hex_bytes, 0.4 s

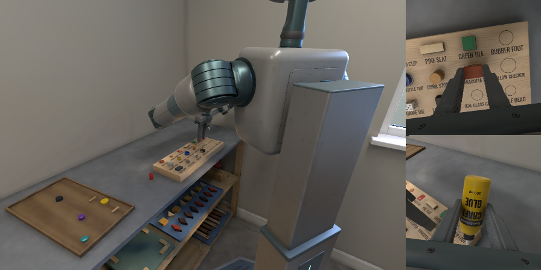R 19 453 1313, -85 50 -19, -6 27 96, 42. L 1 534 1169, -10 99 7, 53 0 85, 33. Base. Camera 614, 1 40 92, 100 -2 0

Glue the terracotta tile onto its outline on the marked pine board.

800800800800800800B3A7BB7FA8E980F7FA802C7B800800800
